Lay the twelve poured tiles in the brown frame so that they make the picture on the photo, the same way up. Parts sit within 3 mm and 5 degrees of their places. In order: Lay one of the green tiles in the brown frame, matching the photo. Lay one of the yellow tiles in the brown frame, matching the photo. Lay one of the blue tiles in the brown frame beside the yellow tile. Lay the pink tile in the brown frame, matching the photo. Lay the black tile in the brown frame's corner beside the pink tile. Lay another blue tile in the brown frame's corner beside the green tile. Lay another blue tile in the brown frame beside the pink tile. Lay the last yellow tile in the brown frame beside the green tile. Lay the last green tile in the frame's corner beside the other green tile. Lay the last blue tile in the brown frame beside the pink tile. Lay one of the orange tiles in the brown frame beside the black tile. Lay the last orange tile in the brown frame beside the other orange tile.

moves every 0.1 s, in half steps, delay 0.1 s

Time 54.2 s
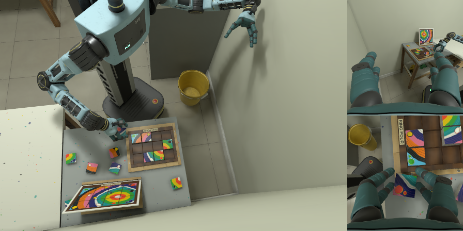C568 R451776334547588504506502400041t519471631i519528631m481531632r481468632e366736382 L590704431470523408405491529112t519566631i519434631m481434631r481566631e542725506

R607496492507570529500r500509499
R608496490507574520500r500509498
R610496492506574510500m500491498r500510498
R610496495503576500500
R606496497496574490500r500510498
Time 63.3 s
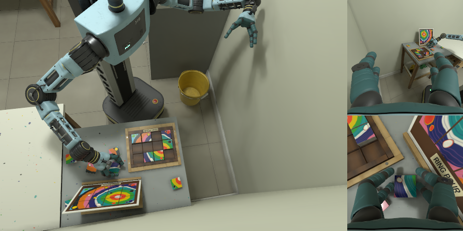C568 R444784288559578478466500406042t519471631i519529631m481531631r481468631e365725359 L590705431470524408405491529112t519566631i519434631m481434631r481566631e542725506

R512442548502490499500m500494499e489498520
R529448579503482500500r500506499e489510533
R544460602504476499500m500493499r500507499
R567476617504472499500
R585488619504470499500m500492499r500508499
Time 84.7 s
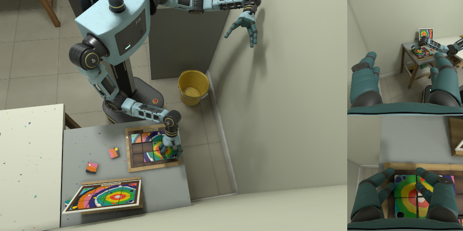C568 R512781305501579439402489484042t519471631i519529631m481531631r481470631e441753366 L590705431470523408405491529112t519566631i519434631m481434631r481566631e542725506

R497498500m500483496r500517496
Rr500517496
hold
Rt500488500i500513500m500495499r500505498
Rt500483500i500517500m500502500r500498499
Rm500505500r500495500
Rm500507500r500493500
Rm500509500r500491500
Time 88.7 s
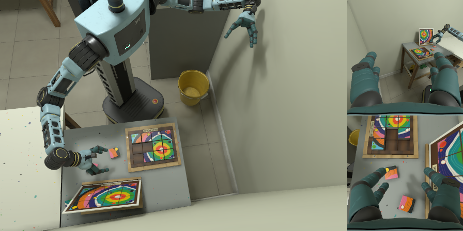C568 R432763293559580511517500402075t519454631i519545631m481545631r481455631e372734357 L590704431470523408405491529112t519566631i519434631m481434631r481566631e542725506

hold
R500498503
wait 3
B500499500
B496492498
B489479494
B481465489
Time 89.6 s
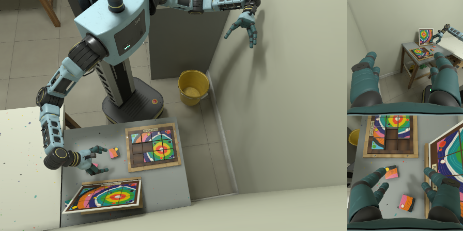C568 R431762293559580510517500401075t519454631i519545631m481545631r481455631e371734357 L589705430469523408405490529112t519566631i519434631m481434631r481566631e541725505

B476455486
B475452486
B477456487
B482466490
B489480494
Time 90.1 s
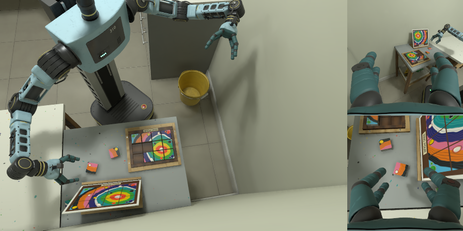C568 R398763281560579508512500401075t519454631i519545631m481545631r481455631e345734349 L563704410465524409406491534112t519566631i519434631m481434631r481566631e522725490

hold
hold
hold
hold
hold
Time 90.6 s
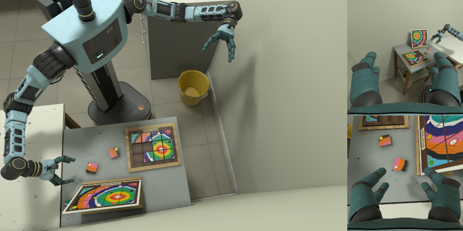C568 R396763281560580507512500401075t519454631i519545631m481545631r481455631e339734348 L562705409464523409407490534112t519566631i519434631m481434631r481566631e517725487

hold
hold
hold
R483508493
R465520478
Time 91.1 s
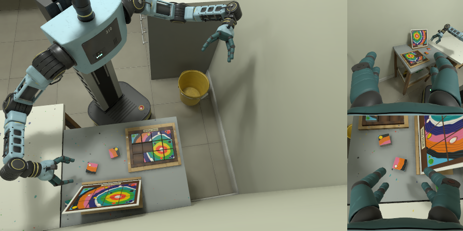C568 R395763280560580507512500401075t519454631i519545631m481545631r481455631e339734348 L561705409464523410407491534112t519566631i519434631m481434631r481566631e517725487

R454536447
R459546416
R488550389
R516546375
R534538380
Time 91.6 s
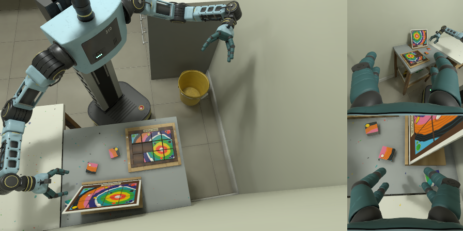C568 R389771265561579509513501401075t519454631i519545631m481545631r481455631e342731339 L561704409465524410407491534112t519566631i519434631m481434631r481566631e517725487

R536528395
R530524421
R522522446
R513516470
R507512486
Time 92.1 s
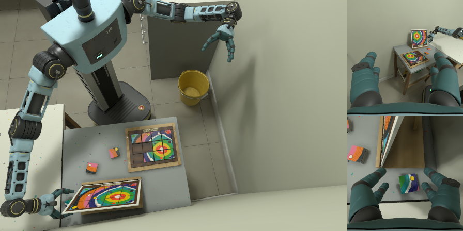C568 R396778247560579508512501401075t519454631i519545631m481545631r481455631e360723319 L561704409464524410407491534112t519566631i519434631m481434631r481566631e517725487

hold
hold
hold
hold
R503512500498502501500t500512500i500488500m500489500r500512500
R507526499498504501500
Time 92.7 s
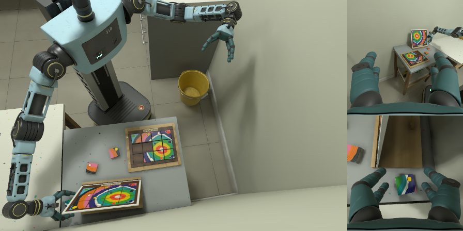C568 R396780245560580507512500401071t519456631i519544631m481544631r481456631e364722317 L561704409464524410407491534112t519566631i519434631m481434631r481566631e517725487

R507532499t500512500i500488500m500489500r500511500
R504528502t500505500i500495500m500490500r500505500
R501520502t500505500i500495500m500495500r500505500
R498514501t500501500i500499500m500499500r500502500
R498508501t500507499i500489498m500490498r500511498
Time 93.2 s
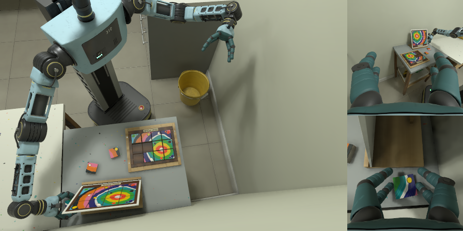C568 R397785245560580506510500401048t519469631i519532631m481532632r481467631e367723316 L561704409464523410407491534112t519566631i519434631m481434631r481566631e517725487

Rt500514497i500478495m500478494r500524494
R498506501t500520494i500470490m500469489r500533489
Rt500496501i500505501m500499500r500503500
hold
R498502501m500499500r500504500
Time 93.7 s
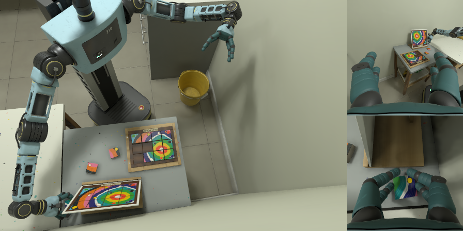C568 R397786245559580506510500400028t519476630i519520629m481531631r481468631e368722315 L561705409464523410407491534112t519566631i519434631m481434631r481566631e517725487

R498490501i500509502r500505500
R498474504500502500500t500499500m500497500
R489456520502508499500m500496500r500506500
R480444544502516499500m500495500r500506500e402528564
R476446579504528499500m500494500r500506500e385546603
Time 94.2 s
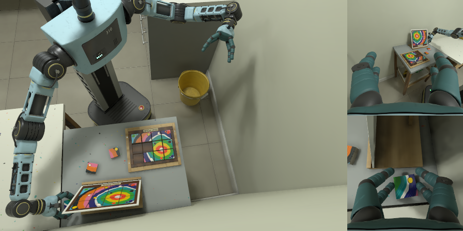C568 R396780247559580504506500400041t519471631i519528631m481532631r481469632e359725321 L561704409464524410407491534112t519566631i519434631m481434631r481566631e517725487

R477454610504540499500m500493499r500507499e389558634
R495470632506552500500r500507499
R521482640506558500500m500492499
R559492634506560498500m500492499r500508499
R589496624507560496500m500491499
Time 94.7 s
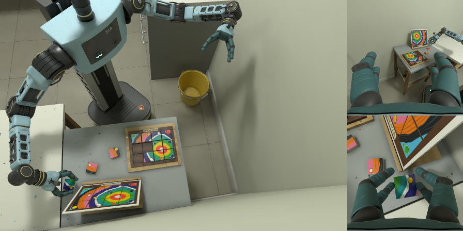C568 R398775272557581485470503405041t519471631i519529631m481532632r481469632e340738352 L561704409464523410407491534112t519566631i519434631m481434631r481566631e517725487

R611498610509560495500r500508498
R625498598508560493500m500490498r500509498
R633498586506560495500
R639498578505560493500m500489498
R643496569505560493500r500510498
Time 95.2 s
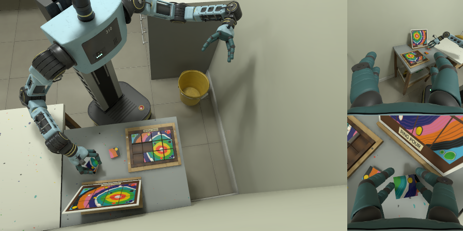C568 R421775291548581467435508425042t519471631i519529631m481531631r481469632e344745365 L561704409464524410407491534112t519566631i519434631m481434631r481566631e517725487

R645496562503562492500m500489498
R646496558503562492500r500511498
R646496555503560492500m500488498
R648496554503560492500r500512497
R647496553502558493500e669512520
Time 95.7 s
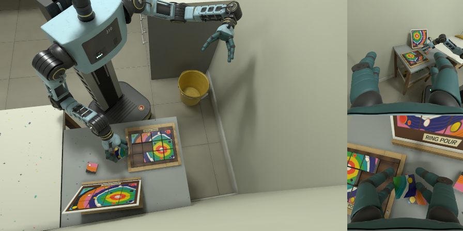C568 R455775304531581449407514466042t519471631i519529631m481531631r481469631e379760370 L561705409464524410407491534112t519566631i519434631m481434631r481566631e517725487

R634498548502554493500m500487497e652498516
R616502539500546494500r500513497e628486513
R587512530500536494500m500486497
R560522520499524496500
R532522512500514497500m500486497r500514497
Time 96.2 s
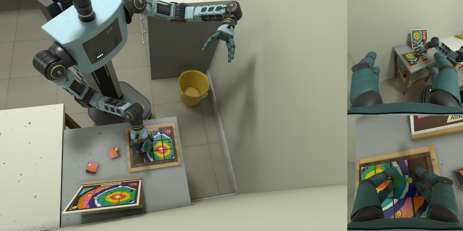C568 R478776312516580442402517496042t519471631i519529631m481531631r481469631e402759373 L561705409464523409407491534112t519566631i519434631m481434631r481566631e517725487

hold
Rm500485497r500515497
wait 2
Rr500516497
Rm500484496
R497500497
R496500495r500517496
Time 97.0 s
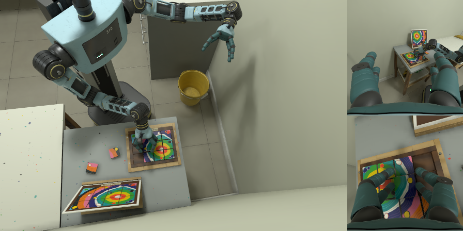C568 R481779313514580442402518501042t519471631i519529631m481531631r481469631e406757374 L561705409464523410407491534112t519566631i519434631m481434631r481566631e517725487

Rm500483496
Rr500518496
hold
Rr500519496
hold
R495502504500498500500m500482496
R494506505499496498500
